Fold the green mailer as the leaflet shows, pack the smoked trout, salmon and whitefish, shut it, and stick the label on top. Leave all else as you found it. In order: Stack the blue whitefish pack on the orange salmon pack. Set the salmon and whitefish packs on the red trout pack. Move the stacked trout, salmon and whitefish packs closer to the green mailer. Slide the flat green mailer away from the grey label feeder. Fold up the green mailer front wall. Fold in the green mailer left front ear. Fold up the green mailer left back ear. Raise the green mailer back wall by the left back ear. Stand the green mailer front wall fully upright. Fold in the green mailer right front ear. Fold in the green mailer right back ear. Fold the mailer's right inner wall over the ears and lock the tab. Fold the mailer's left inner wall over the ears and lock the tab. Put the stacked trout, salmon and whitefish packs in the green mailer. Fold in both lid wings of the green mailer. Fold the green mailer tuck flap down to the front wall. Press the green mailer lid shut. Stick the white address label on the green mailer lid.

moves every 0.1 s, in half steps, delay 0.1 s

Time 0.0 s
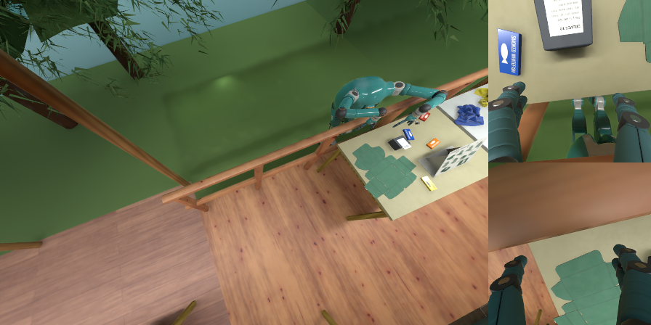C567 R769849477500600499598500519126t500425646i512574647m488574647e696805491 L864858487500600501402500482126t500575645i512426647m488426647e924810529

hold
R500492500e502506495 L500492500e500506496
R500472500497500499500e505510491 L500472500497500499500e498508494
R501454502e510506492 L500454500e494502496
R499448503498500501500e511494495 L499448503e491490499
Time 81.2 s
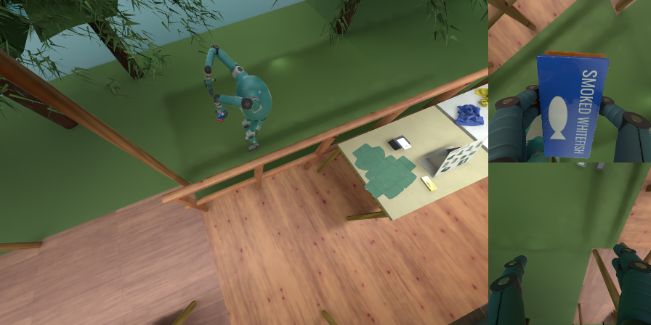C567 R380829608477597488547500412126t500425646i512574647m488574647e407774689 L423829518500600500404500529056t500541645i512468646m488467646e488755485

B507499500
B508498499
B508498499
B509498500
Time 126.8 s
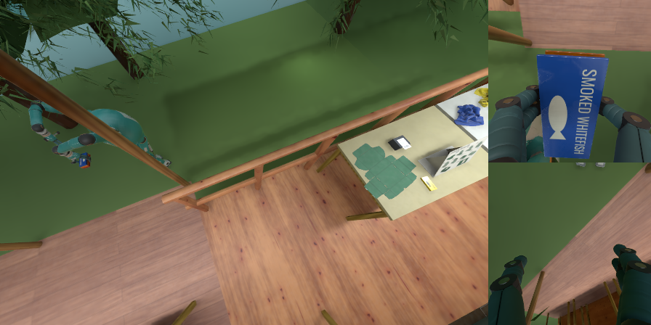C567 R013830450489597477591500458126t500425646i512574647m488574647e000774531 L102829404500600500406500466056t500541645i512467647m488467646e174755418

B510500508
B509500508
B509500508
B508500508
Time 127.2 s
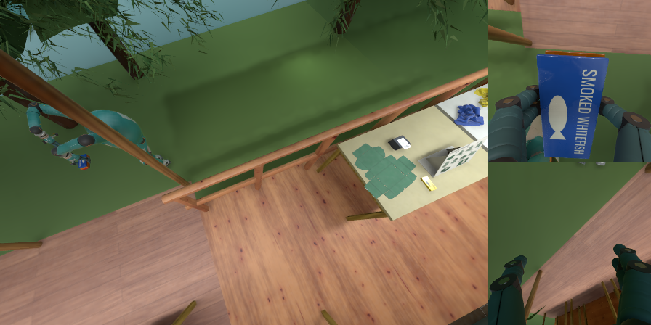C567 R012830444490597476592500460126t500425646i512574647m488574647e000774525 L102829400500600500407500463056t500541645i512467647m488467646e174755416

B507500507
B506500506
B506500505
B505500504
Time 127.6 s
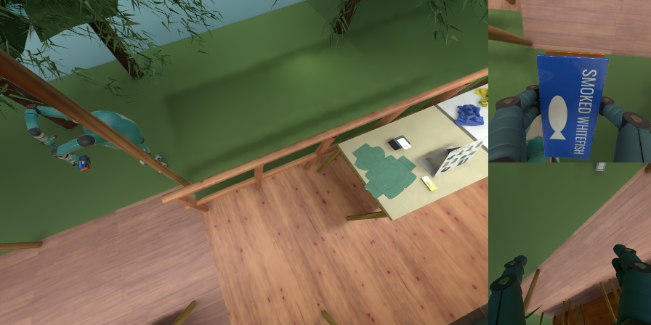C567 R012830440490597476592500462126t500425646i512574647m488574647e000774520 L102829398500600500408500462056t500541645i512467647m488467646e174755415

B504500503
Li500511497m500511498 B503500502
B502500502
hold
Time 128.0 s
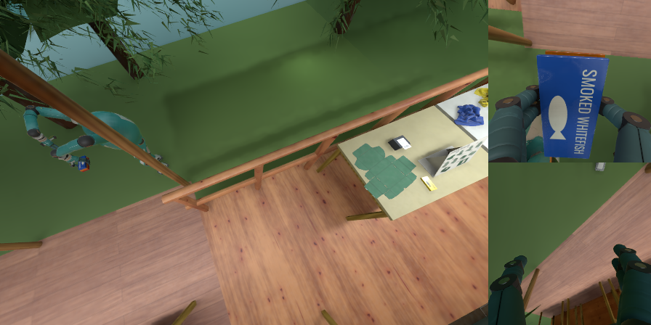C567 R012830438491597476593500462126t500425646i512574647m488574647e000774518 L102829397500600500408500461056t500541645i512468646m488467647e174755414

hold
B501500501
B502500502
B503500503
B504500504
